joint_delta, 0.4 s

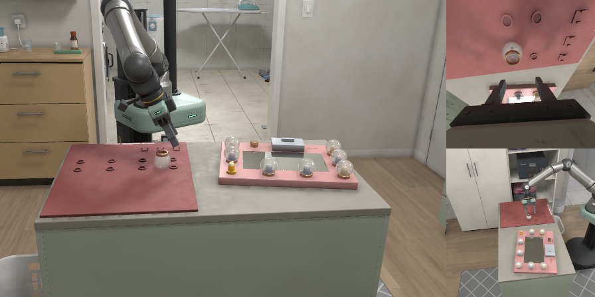R joints 57 48 38 77 -2 66 -86, 580 -264 100, 15 40 -90, -86 51 8, 63. Torso joints 502. Base. Camera 1679 -989 563, -72 60 -35, 63 78 3

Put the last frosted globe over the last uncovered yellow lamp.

R581547567526566434420500 B500500500
